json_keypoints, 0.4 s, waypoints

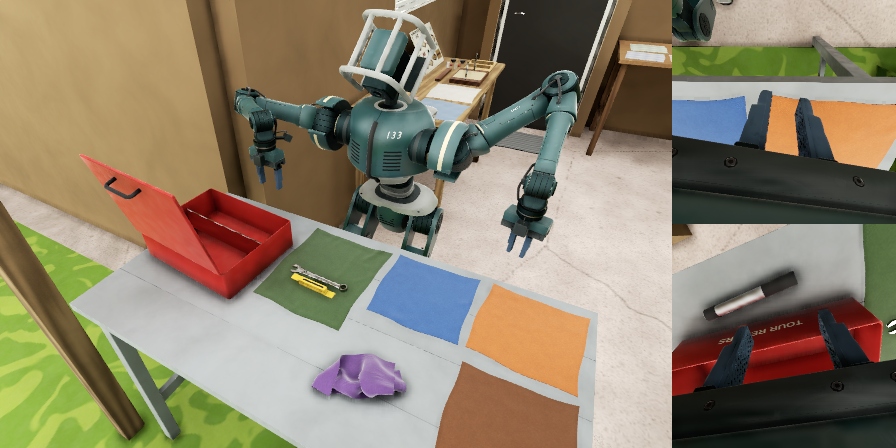R 306 -284 169, 2 2 -100, 5 100 2, 65. L 160 472 112, 0 -1 -100, 16 99 -1, 25. Base. Camera 1110 515 833, -66 -45 -60, -55 84 -2
{"right": {"points": [303.1, -286.7, 289.1, 304.0, -326.3, 168.1, 307.9, -241.4, 170.2]}, "left": {"points": [159.4, 473.4, 231.7, 163.5, 494.0, 111.4, 156.4, 449.9, 111.9]}, "base": [0.0, 0.0, 0.000]}

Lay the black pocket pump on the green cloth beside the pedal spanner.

{"right": {"points": [296.2, -316.9, 255.8, 282.8, -342.8, 133.2, 327.9, -280.7, 139.3]}, "left": {"points": [159.6, 473.4, 231.8, 163.7, 493.9, 111.5, 156.2, 449.8, 112.0]}, "base": [0.0, 0.6, 0.000]}
